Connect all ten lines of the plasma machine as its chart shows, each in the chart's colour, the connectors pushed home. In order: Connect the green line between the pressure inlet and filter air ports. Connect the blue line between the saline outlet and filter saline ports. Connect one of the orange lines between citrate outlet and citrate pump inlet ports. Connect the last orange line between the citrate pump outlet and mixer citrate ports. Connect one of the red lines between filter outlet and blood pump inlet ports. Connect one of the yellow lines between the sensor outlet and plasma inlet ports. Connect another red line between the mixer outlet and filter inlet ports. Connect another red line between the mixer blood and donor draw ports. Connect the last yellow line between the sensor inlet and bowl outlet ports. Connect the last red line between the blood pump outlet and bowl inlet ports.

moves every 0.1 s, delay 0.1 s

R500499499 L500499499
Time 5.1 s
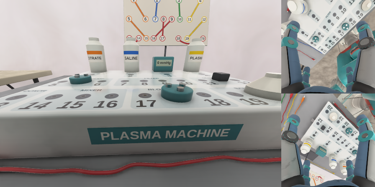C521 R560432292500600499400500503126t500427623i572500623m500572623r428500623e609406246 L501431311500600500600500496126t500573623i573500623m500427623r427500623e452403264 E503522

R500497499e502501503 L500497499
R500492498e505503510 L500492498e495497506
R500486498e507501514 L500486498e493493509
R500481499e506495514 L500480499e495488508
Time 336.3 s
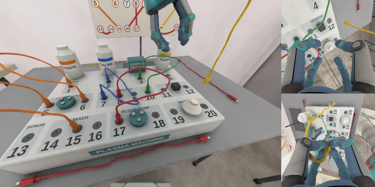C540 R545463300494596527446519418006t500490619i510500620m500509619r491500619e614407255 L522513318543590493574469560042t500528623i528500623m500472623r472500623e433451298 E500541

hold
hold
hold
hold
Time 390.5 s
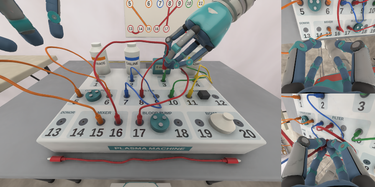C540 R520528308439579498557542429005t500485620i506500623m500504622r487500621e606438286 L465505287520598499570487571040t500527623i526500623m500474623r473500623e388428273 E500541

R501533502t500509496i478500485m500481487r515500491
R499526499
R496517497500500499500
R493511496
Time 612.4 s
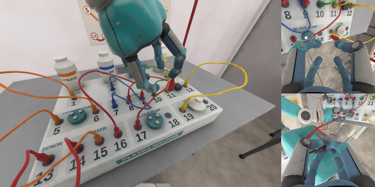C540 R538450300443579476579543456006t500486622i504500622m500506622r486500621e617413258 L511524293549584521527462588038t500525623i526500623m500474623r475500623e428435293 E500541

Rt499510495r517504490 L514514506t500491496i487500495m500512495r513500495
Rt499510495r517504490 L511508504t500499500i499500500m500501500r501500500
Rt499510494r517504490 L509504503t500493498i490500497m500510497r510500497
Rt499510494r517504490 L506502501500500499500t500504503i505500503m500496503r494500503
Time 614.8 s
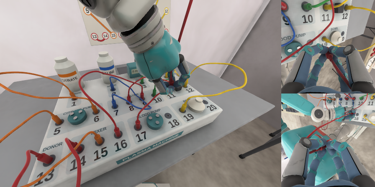C540 R538450300443579476579543456006t500486622i504500622m500506622r486500621e617413258 L521533299553582523525459588007t500510621i510500621m500490621r490500620e434448297 E500541

Rt499510495r517504490 Lt500483490i476500483m500524483r523500485
Rt499510495r517504490 Lt500484490i477500484m500523484
Rt499510495r517504490 Lt500486492i479500487m500521487r520500488
Rt499510494r517504490 Lt500479485i470500477m500529477r529500478
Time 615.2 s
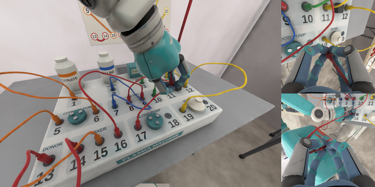C540 R538450300443579476579543456006t500486622i504500622m500506622r486500621e617413258 L521533299553582523525459588007t500511622i510500621m500490621r489500621e434448297 E500541

Rt499510494r517504490 Lt500469472i460500456m500540456r539500458
Rt499510494r517504490 Lt500467468i459500450m500541450r541500452
Rt499510495r517504490 Li459500450
Rt499510495r517504490 Lm500541450
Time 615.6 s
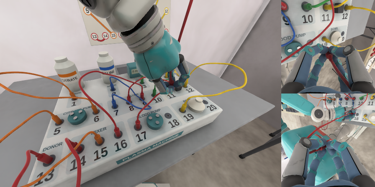C540 R538450300443579476579543456006t500486622i504500622m500506622r486500621e617413258 L521533299553582523525459588006t500510621i509500621m500490621r490500621e434448297 E500541

Rt499510495r517504490 Lt500468469
Rt499510495r517504490
Rt499510495r517504490
Rt499510494r517504490
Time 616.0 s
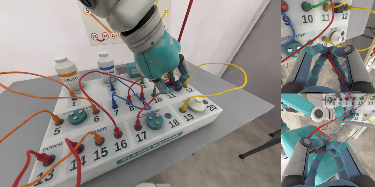C540 R538450300443579476579543456006t500486622i504500622m500506622r486500621e617413258 L521533299553582523525459588006t500510621i509500621m500490621r490500621e434448297 E500541

Rt499510494r517504490
Rt499510494r517504490
Rt499510495r517504490
Rt499510495r517504490
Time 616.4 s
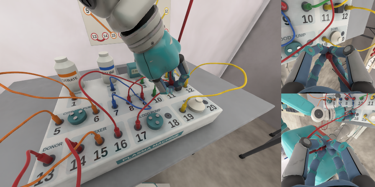C540 R538450300443579476579543456006t500486622i504500622m500506622r486500621e617413258 L521533299553582523525459588006t500510621i509500621m500490621r490500621e434448297 E500541

Rt499510495r517504490
Rt499510495r517504490
Rt499510495r517504490
Rt499510494r517504490
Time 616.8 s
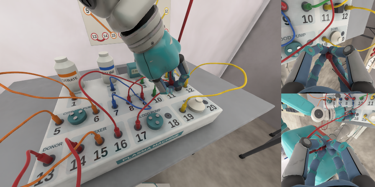C540 R538450300443579476579543456006t500486622i504500622m500506622r486500621e617413258 L521533299553582523525459588006t500510621i509500621m500490621r490500621e434448297 E500541

Rt499510494r517504490
Rt499510494r517504490
R501500499t499510495r517504490 L500499499500500501500e504496499
R505508501t499510495r517504490 L501503498499500504500e514491497
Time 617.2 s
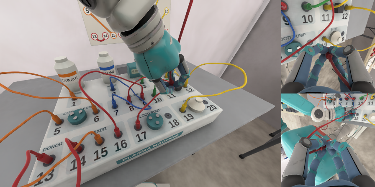C540 R538450300443579476579543456006t500486622i504500622m500506622r486500621e617413258 L521533299553582523525459588006t500510621i509500621m500490621r490500621e434448297 E500541

R511518502t499510495r517504490 L502508496497500508500
R518528504t499510495r517504490 L503513494496500512500
R522535506t499510495r517504490 L504516493495500514500
R523537507t499510494r517504490e512514500 L504517493495500515500
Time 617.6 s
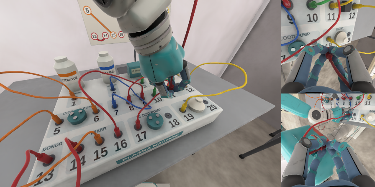C540 R543457301443579476579543456006t500486622i504500622m500506622r486500621e620416258 L521537297543588520529465589006t500510621i509500621m500490621r490500621e444443295 E500541

R522536506t499510494r517504490e510512500 L504517493495500515500e538498489
R518529504t499510494r517504490 L503516494496500512500e527506493
R513520503t499510495r517504490 L502514496497500508500e515511498
R506509502t499510495r517504490 L500510497
